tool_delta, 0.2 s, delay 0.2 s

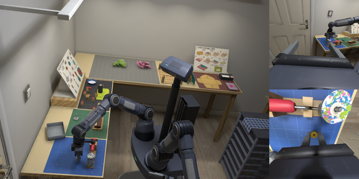R -211 1247 1100, 0 100 0, 17 0 -98, 26. L 198 1028 780, -97 7 25, 25 4 97, 110. Base. Camera 1285, 6 53 85, 99 -12 0

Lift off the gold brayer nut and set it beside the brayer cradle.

R500499522500500502520 L500500500500500500500
